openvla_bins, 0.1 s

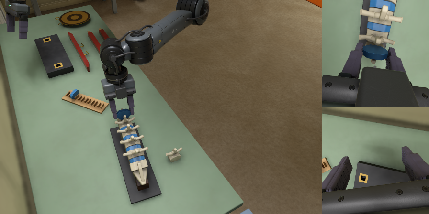R -608 -315 1131, -22 88 41, -76 -42 50, 94. L -124 16 882, 6 82 56, -94 24 -24, 46. Base. Camera 809, 0 -69 -72

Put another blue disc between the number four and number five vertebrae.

128 128 128 128 128 128 255 128 128 128 128 128 128 86 128 128 128
